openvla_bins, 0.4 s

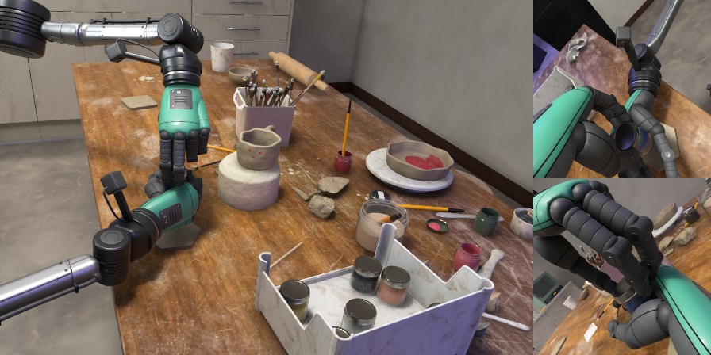R -172 -6 838, -30 -45 85, 96 -15 26, 19, tips 15 29 125, 21 60 126, 4 65 126, -12 67 122, -28 67 109. L -152 -10 772, -8 87 49, -17 -49 85, 35, tips 15 -20 125, 24 -70 125, 6 -70 125, -10 -43 56, -22 -42 51. Camera 506, 9 -87 -49

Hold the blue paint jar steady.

128 128 128 128 128 128 30 128 127 128 128 127 127 128 122 128 128 122 128 128 124 128 128 128 128 128 128 128 51 128 128 128 128 128 128 128 128 128 128 128 128 128 128 128
